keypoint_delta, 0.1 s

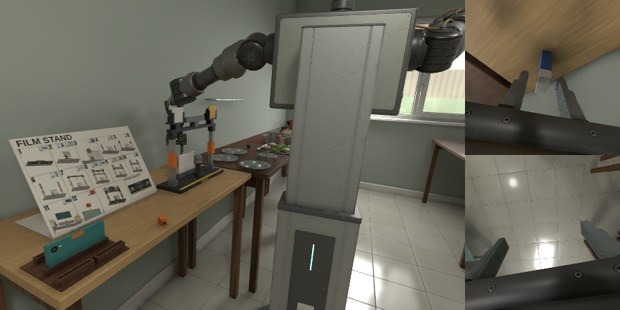R 706 47 1233, 0 100 0, -95 0 32, 110. L -303 351 1439, -6 96 27, -98 0 -20, 42. Camera 417, 1 23 97, 100 -4 0

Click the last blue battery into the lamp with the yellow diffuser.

R500500500 L500500500539501509460501493
